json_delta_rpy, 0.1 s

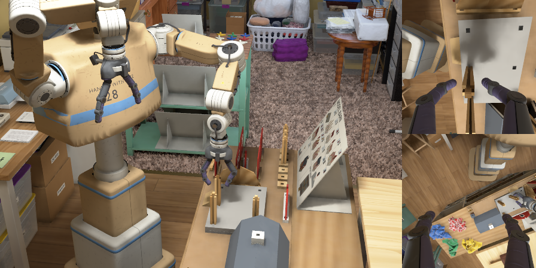R 336 -235 535, 0 0 -100, 0 100 0, 126, tips 0 -74 146, 0 74 147. L 386 145 126, -2 -1 -100, 87 49 -2, 48, tips 0 32 145, 0 -32 146. Base. Camera 1390 -1187 1181, -56 69 -46, 78 62 -1

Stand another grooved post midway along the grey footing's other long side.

{"left": {"position": {"x": 0.0, "y": 0.0, "z": 10.0}}}
